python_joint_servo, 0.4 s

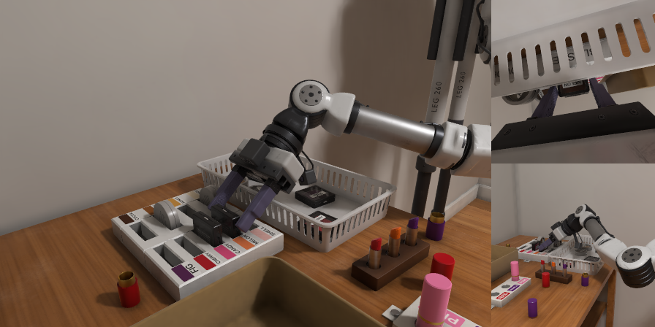R joints -23 62 75 94 -21 -74 -54, 906 -231 51, 77 -12 -63, 15 99 0, 61. Torso joints 574. Camera 1246 111 316, -69 -63 -36, -66 75 -3
arm.servo_j([-0.405, 1.075, 1.302, 1.643, -0.363, -1.299, -0.950])
arm.gripper.move(0.061)
torso.move(0.574)

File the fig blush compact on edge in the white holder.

arm.servo_j([-0.402, 1.083, 1.293, 1.648, -0.373, -1.311, -0.946])
arm.gripper.move(0.070)
